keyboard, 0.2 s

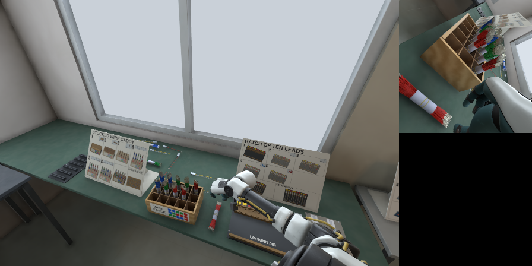R 95 718 553, 9 97 24, -93 0 36, 19, tips 15 23 125, 15 71 126, 6 44 75, -10 40 66, -21 39 60. Base. Head -40 32. Camera 1574, 0 53 85, 100 0 0

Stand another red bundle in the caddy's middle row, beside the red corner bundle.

> d1 f9 w1 q1 x1
